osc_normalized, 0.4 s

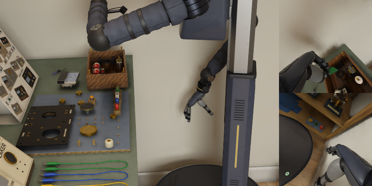R 70 -264 533, -33 -3 -94, 94 7 -33, 96, tips 15 -12 123, 21 106 124, 4 106 125, -13 107 122, -28 104 102. L 491 -108 973, 7 -6 -100, -28 96 -8, 0, tips 15 -40 124, 24 -52 125, 6 -53 125, -10 -42 56, -22 -42 51. Base. Camera -96 1771 1658, 20 -88 -44, -98 -21 -4

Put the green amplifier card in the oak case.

[0.000, 0.000, 0.000, 0.000, 0.000, 0.000, -1.00, 0.000, 0.000, 0.000, 0.000, 0.000, 0.000, 0.000, 0.000, 0.000, 0.000, 0.000, 0.000, 0.000, 0.000, 0.000, 0.055, -0.316, -0.253, -0.011, -0.011, -0.001, 1.00, 0.000, 0.000, 0.000, 0.000, 0.000, 0.000, 0.000, 0.000, 0.000, 0.000, 0.000, 0.000, 0.000, 0.000, 0.000, 0.000, 0.000, 0.000]
